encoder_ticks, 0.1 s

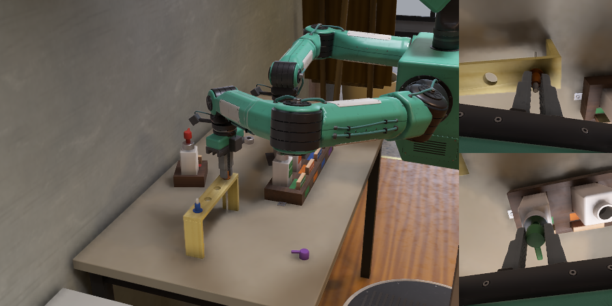R joints 95 -6 -89 91 -86 89 -86, 442 185 162, 1 1 -100, 5 -100 -1, 23. L joints 112 62 -117 109 -83 80 -148, 541 359 133, 0 0 -100, -19 -98 0, 11. Torso joints 572. Base. Camera -104 1645 867, 40 -81 -43, -90 -43 -3
3127,1978,1032,3080,1070,3066,1068,23,3321,2756,722,3283,1107,2960,367,11,572,0,0,2048

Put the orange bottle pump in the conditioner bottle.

3130,1978,1033,3081,1077,3073,1069,0,3324,2756,723,3285,1108,2962,367,0,571,0,0,2048
